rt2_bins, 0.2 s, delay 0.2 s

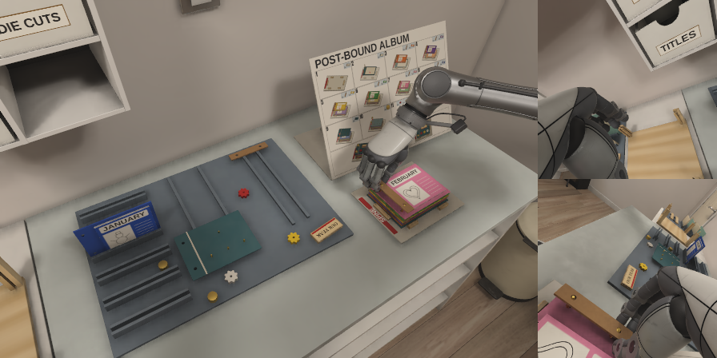R 409 -490 844, -1 1 -100, 34 94 1, 16, tips 16 34 134, 25 66 136, 7 66 136, -11 59 132. L 673 250 1166, 0 0 -100, -100 0 0, 104, tips 9 10 133, 25 -112 135, 7 -113 135, -11 -113 131. Base. Camera 280 118 1473, 40 -54 -74, -81 -59 0

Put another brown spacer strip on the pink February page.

0 128 129 125 128 126 128 253 128 128 128 128 128 128 128 128 128 128 128 128 128 128 128 128 128 128 0 128 128 128 128 128 128 128 128 128 128 128 128 128 128 128
